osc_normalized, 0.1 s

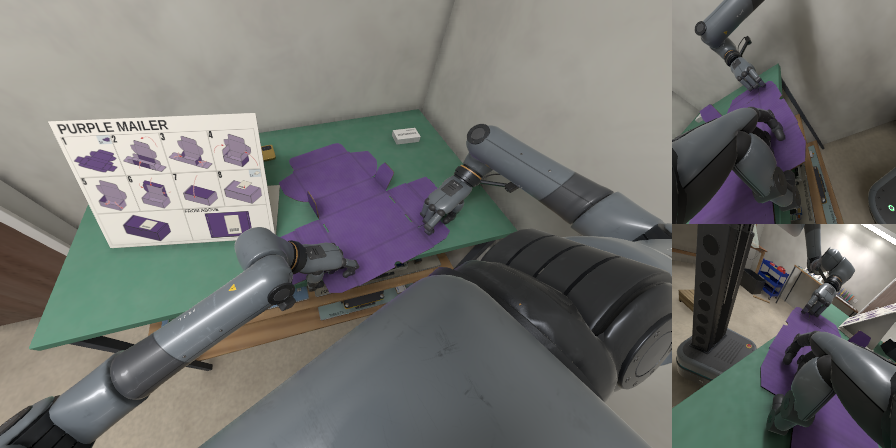R 263 -482 2, -11 12 -99, 11 99 10, 29, tips 18 15 108, 27 77 109, 6 44 75, -13 40 67. L 301 -167 -1, -12 -8 -99, 12 99 -10, 29, tips 17 -15 108, 27 -77 109, 6 -44 75, -13 -40 67. Base. Head -35 55. Camera 109 -41 558, 47 -33 -82, -57 -82 0

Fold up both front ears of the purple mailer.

[0.001, 0.014, 0.000, 0.000, 0.000, 0.000, 0.40, 0.000, 0.000, 0.000, 0.000, 0.000, 0.000, 0.000, 0.000, 0.000, 0.000, 0.000, 0.000, -0.003, -0.013, 0.000, 0.000, 0.000, 0.000, 0.40, 0.000, 0.000, 0.000, 0.000, 0.000, 0.000, 0.000, 0.000, 0.000, 0.000, 0.000, 0.000, 0.000, 0.000, 0.000, 0.000, 0.000]
